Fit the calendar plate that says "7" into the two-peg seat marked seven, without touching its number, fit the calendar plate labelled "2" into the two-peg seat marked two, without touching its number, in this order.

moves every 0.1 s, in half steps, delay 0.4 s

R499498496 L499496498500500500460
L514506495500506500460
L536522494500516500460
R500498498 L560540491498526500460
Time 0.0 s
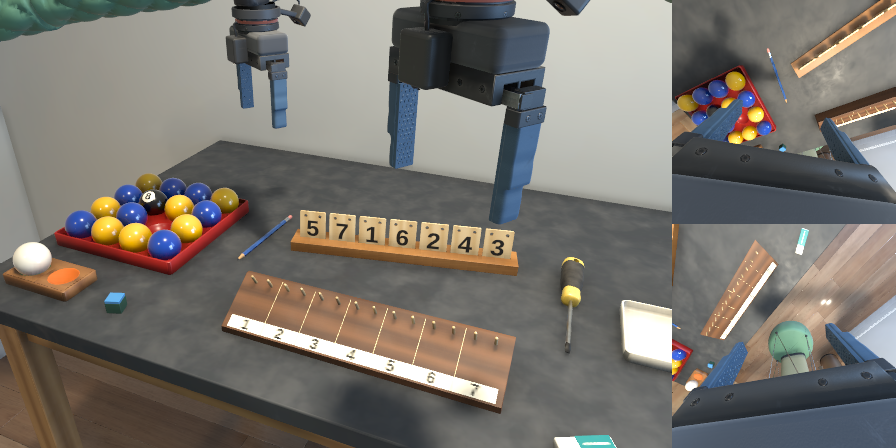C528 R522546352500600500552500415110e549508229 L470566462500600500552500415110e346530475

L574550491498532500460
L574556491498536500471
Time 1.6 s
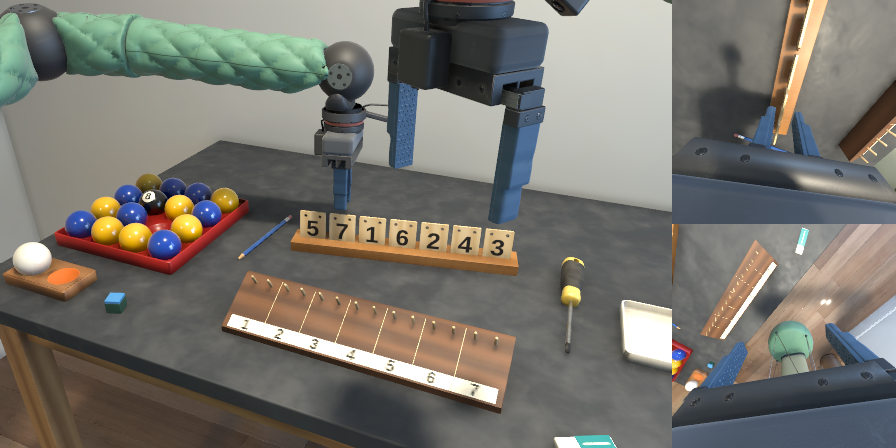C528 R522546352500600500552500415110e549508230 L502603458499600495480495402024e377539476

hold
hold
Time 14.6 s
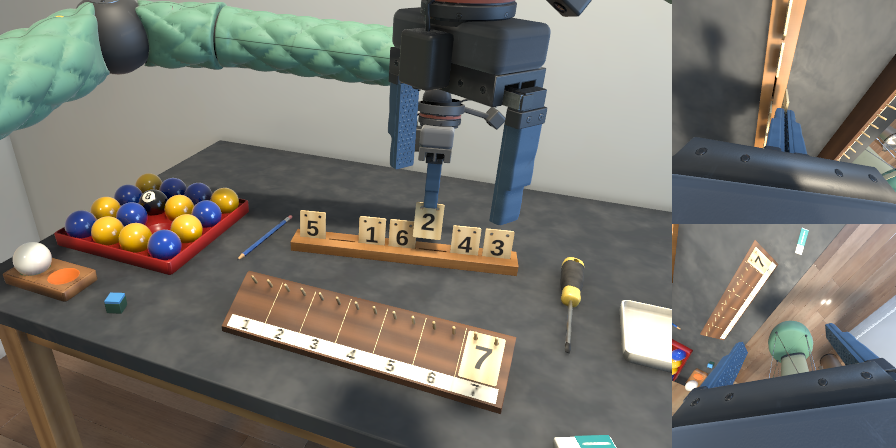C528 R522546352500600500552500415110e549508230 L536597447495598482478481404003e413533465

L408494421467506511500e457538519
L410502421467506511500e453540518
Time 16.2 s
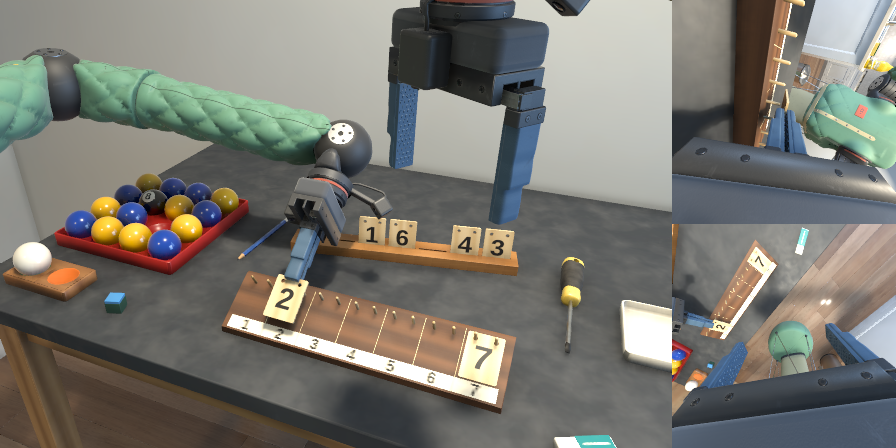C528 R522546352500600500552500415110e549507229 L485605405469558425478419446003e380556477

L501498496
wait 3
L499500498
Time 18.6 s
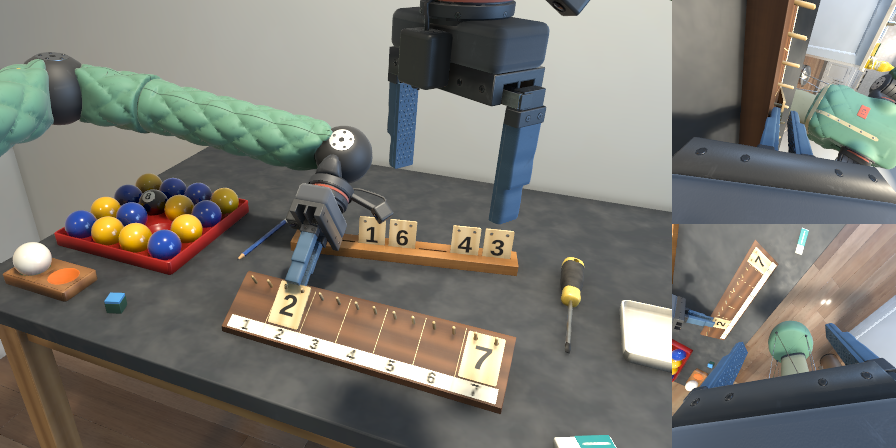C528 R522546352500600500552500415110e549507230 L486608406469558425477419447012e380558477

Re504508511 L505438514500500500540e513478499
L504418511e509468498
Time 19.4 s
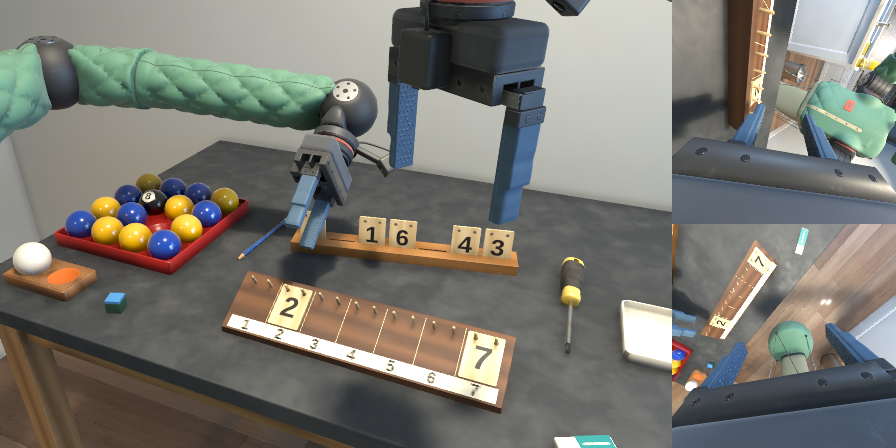C528 R522546352500600500552500415110e549508230 L487588411470558424477419447053e380551477

Le513504499
hold
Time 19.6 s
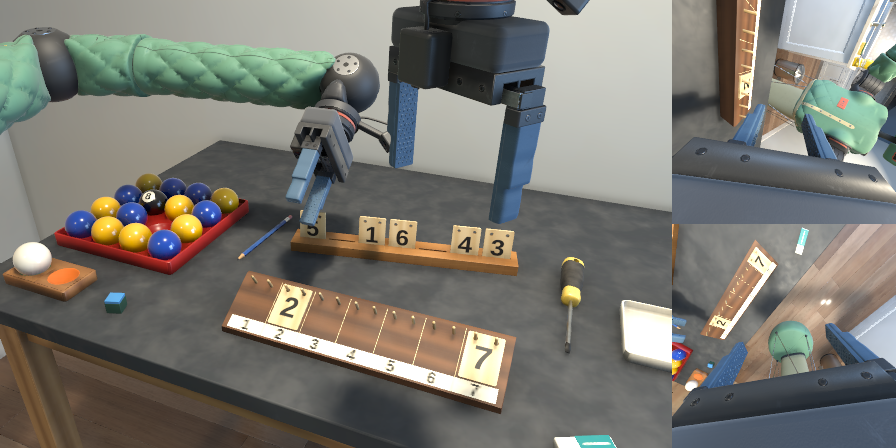C528 R522546352500600500552500415110e549507230 L488581412470558424477419447053e380548477

hold
hold
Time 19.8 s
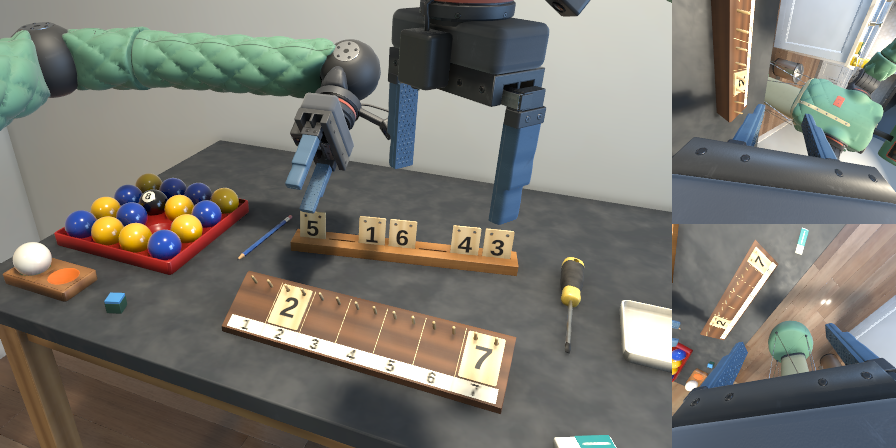C528 R522546352500600500552500415110e549508230 L488577412470558424477419447053e380546477

hold
hold
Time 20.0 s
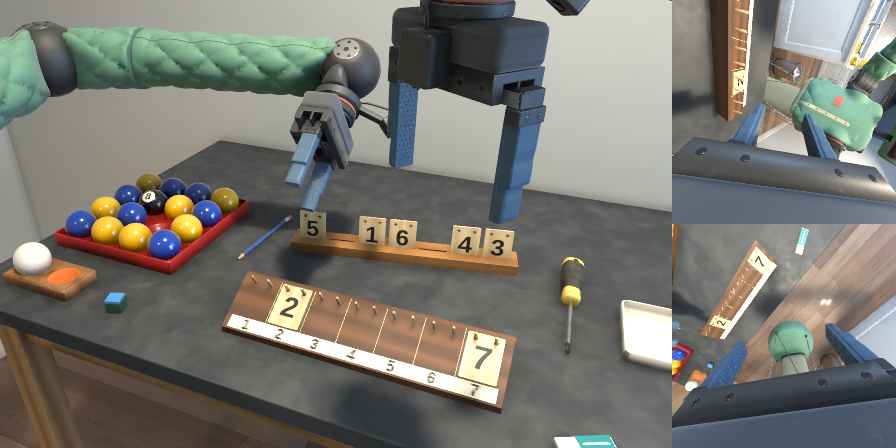C528 R522546352500600500552500415110e549508230 L488577412469558424477418447053e380546477

L499496498
hold
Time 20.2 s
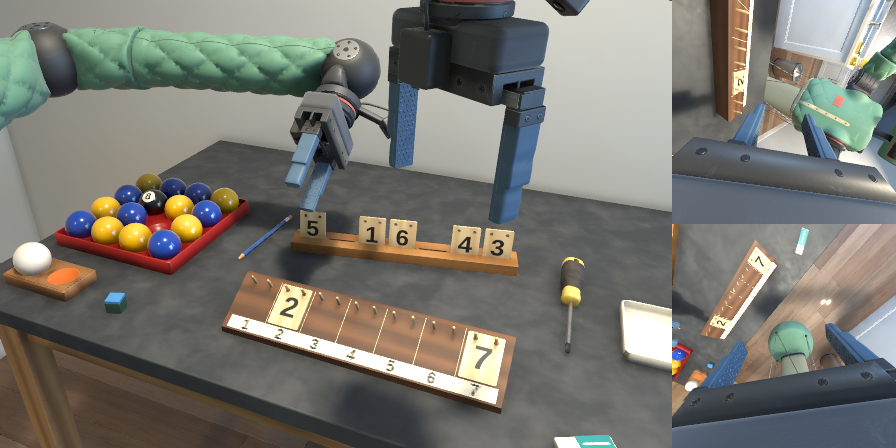C528 R522546352500600500552500415110e549507230 L488577412469558424477418447053e380546477

hold
hold
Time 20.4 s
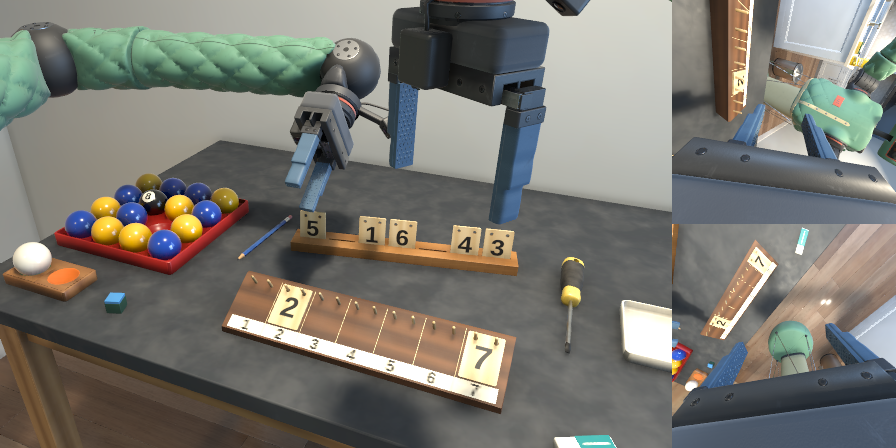C528 R522546352500600500552500415110e549508230 L488577412469558424477418447053e380546477

hold
hold
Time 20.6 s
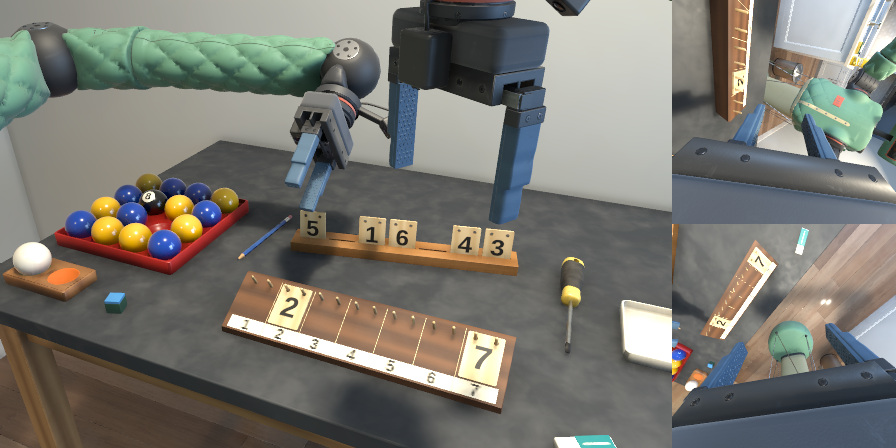C528 R522546352500600500552500415110e549508230 L488577412469558424477418447053e380546477

hold
hold
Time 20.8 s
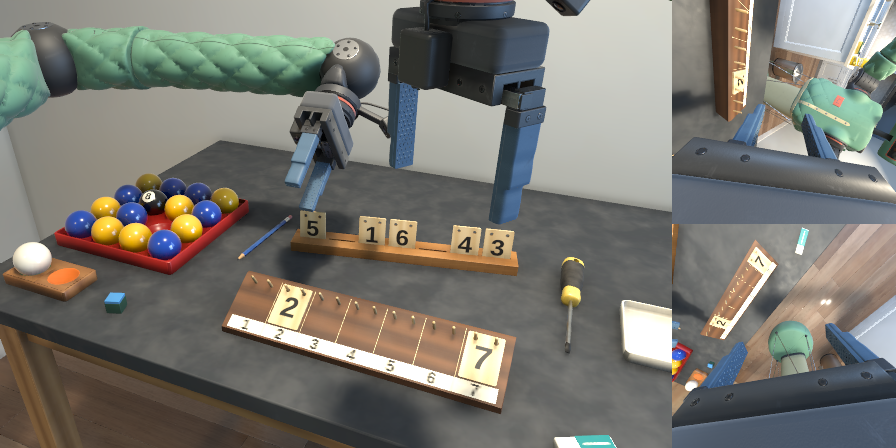C528 R522546352500600500552500415110e549508230 L488577412469558424477418447053e380546477

done
